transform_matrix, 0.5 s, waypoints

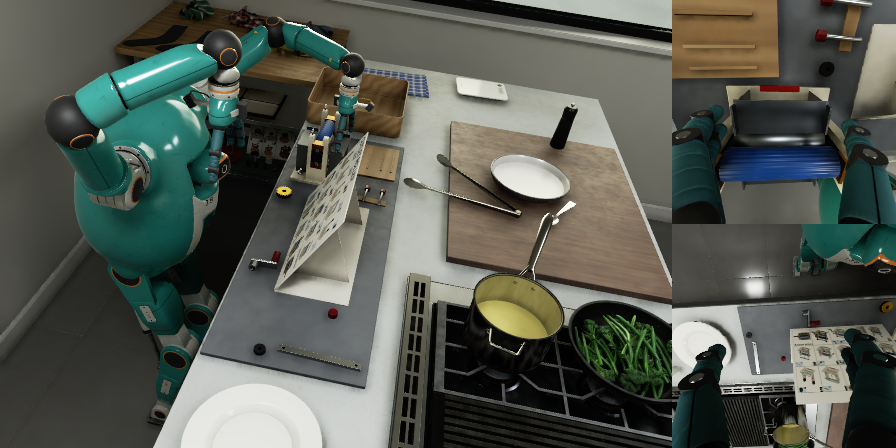R 277 -265 405, 0 0 -100, 0 100 0, 126, tips 0 -75 146, 12 74 147, -12 74 147. L 454 351 148, 0 -7 -100, -6 -100 7, 126, tips 0 74 146, 12 -73 146, -12 -73 146. Base. Camera 623 -1261 1078, -7 78 -62, 98 18 10
right matrix: -1.000 0.001 0.002 0.277 0.001 1.000 0.004 -0.265 -0.002 0.004 -1.000 0.405; gripper: 0.126; thumb: 0.000 -0.075 0.146; index: 0.012 0.074 0.147; middle: -0.012 0.074 0.147
left matrix: 0.998 -0.056 0.000 0.454 -0.056 -0.996 -0.068 0.351 0.004 0.068 -0.998 0.148; gripper: 0.126; thumb: 0.000 0.074 0.146; index: 0.012 -0.073 0.146; middle: -0.012 -0.073 0.146
base: 0.000 0.000 0.000

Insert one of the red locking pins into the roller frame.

right matrix: -1.000 0.001 0.002 0.278 0.001 1.000 0.004 -0.265 -0.002 0.004 -1.000 0.405
left matrix: 0.993 0.118 0.004 0.456 0.118 -0.991 -0.057 0.350 -0.002 0.057 -0.998 0.217; gripper: 0.091; thumb: 0.000 0.057 0.146; index: 0.012 -0.047 0.146; middle: -0.012 -0.050 0.147
